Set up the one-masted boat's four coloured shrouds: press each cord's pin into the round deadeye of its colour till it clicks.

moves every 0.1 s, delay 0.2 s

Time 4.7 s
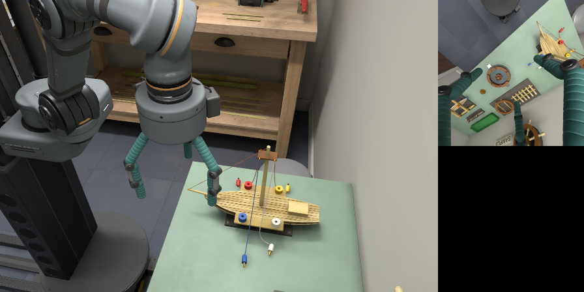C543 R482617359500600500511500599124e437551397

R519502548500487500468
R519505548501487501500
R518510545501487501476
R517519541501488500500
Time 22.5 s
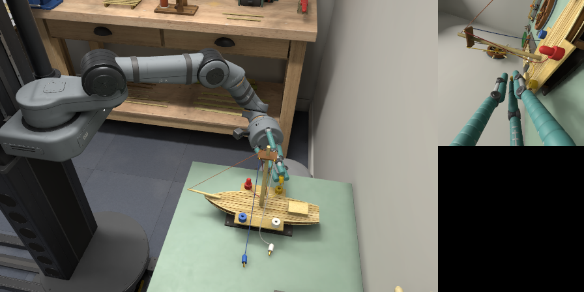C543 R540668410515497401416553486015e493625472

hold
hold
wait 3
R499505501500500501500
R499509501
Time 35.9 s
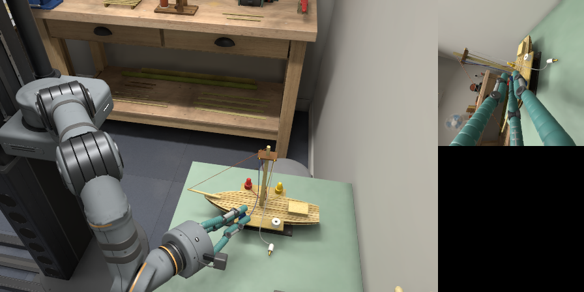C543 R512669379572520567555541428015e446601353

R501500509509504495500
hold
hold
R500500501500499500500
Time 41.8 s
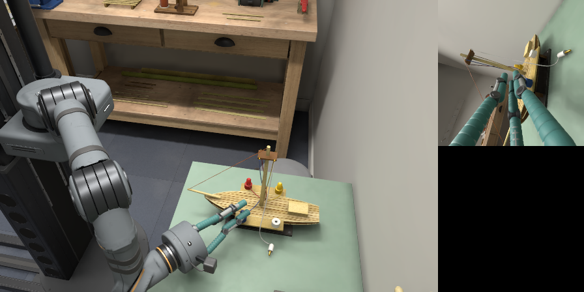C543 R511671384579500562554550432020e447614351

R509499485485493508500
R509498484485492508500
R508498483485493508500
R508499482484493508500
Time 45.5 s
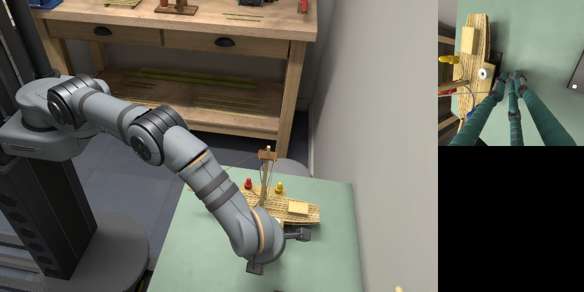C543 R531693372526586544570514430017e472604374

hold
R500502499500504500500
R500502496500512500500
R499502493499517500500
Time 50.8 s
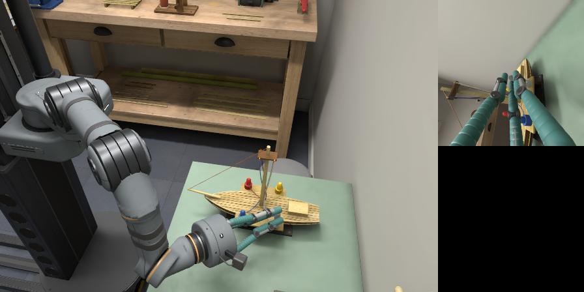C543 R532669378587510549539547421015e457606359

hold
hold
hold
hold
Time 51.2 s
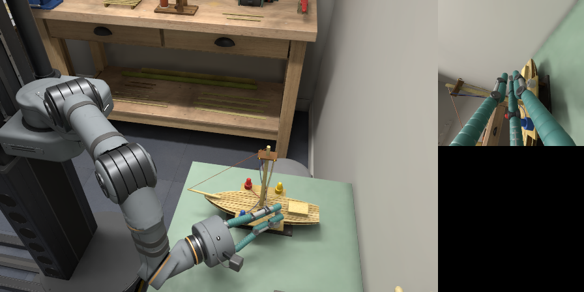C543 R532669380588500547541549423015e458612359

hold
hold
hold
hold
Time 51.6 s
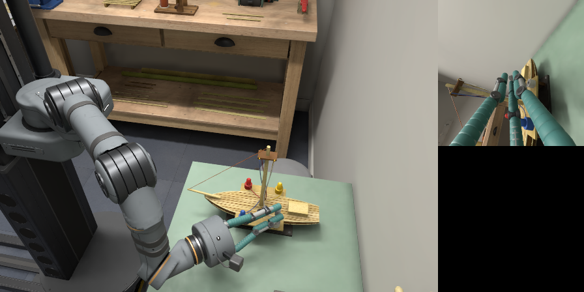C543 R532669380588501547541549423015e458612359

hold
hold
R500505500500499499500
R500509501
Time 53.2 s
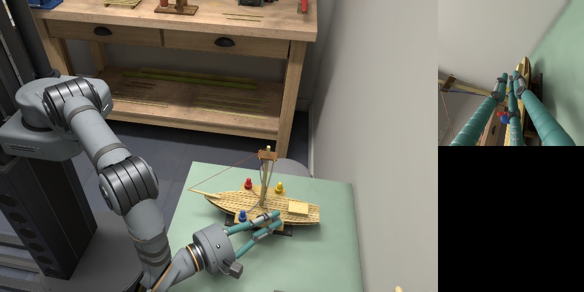C543 R532676380588498548543548424015e458621359

hold
hold
hold
R500502500
R500499501
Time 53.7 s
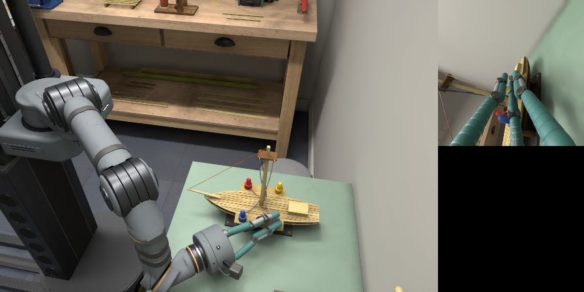C543 R532677380588498548543548424015e458622359

R500498500
R500498500
hold
hold
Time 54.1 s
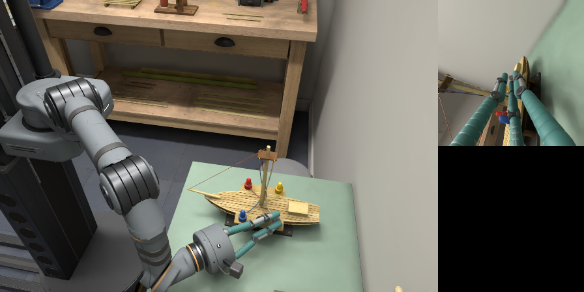C543 R532677380588500548542549423015e458620359

R500498500501500499511
hold
R500499500500500500500
hold
R495499498
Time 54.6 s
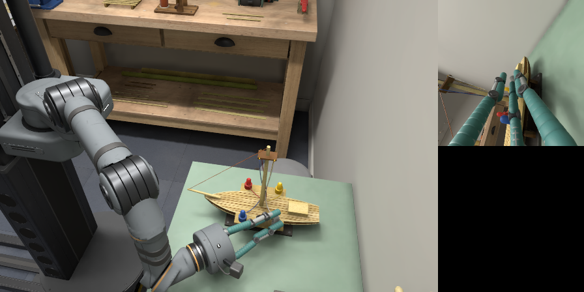C543 R532676380588499548542549424025e458620359

R486496493
R481488488498500503516
R482478486495500509500
R483473488492499513532
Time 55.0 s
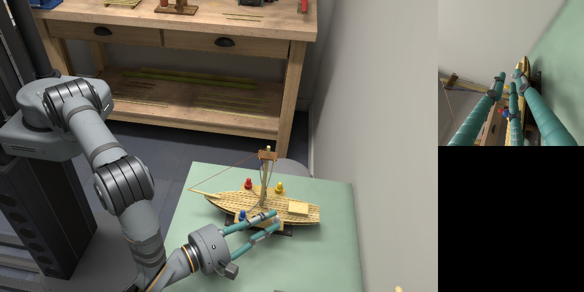C543 R530675379588500548542549423026e456619357

R483472489492499515500
R483471487492499515540
R484471487492499515540
R484472487492499515540
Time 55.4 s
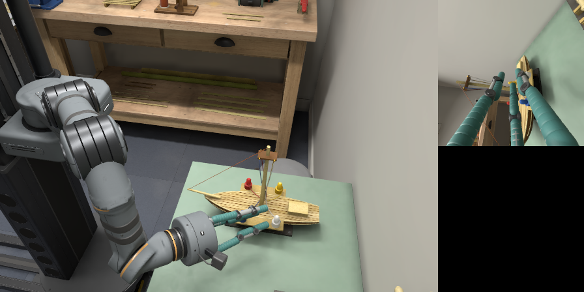C543 R521663373586523546532548418034e448594357

R484471488492499515540
R488478491493499511535
R495490495
R500498498500500501500
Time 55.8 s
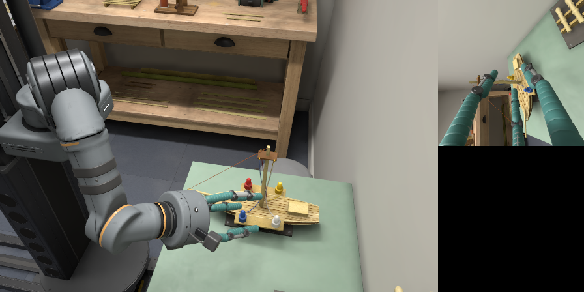C543 R513650367578547542522543412068e440571367

hold
hold
R500500501
hold
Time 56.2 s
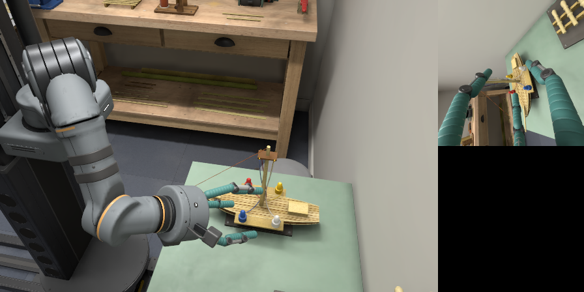C543 R513649366576550542521543412090e439568370

hold
hold
hold
hold
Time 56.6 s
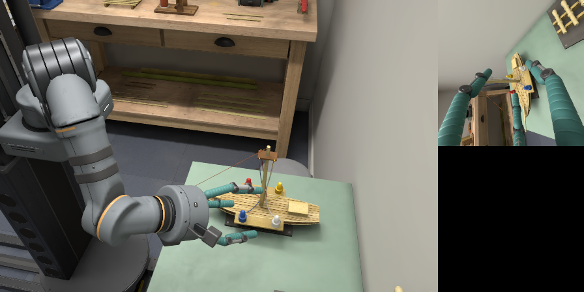C543 R513649366576549542521543412090e439568369

hold
hold
hold
hold
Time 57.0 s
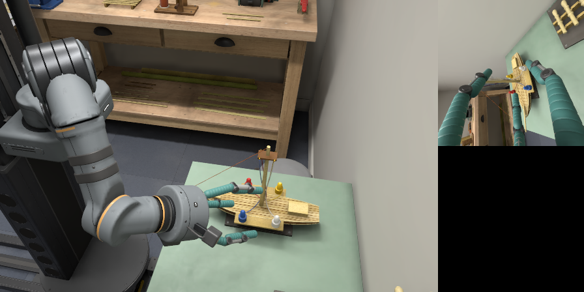C543 R513649366576549542521543412090e439568369

hold
hold
hold
hold
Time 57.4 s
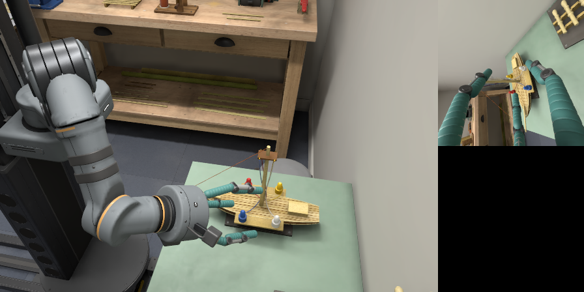C543 R513649366576549542521543412090e439568369

done
